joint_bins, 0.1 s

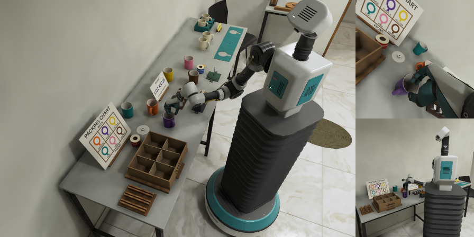R joints -1 21 111 -7 -88 53, 401 -396 124, -2 3 -100, 65 -76 -3, 25, tips 15 27 124, 24 67 126, 6 67 125, -10 40 66, -21 39 60. Torso joints 444. Base. Camera 907 563 1227, -34 -60 -73, -88 48 1

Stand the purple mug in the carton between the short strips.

127 127 126 127 131 128 68 128 128 128 128 128 128 128 128 128 128 128 128 128 128 128 128 128 128 128
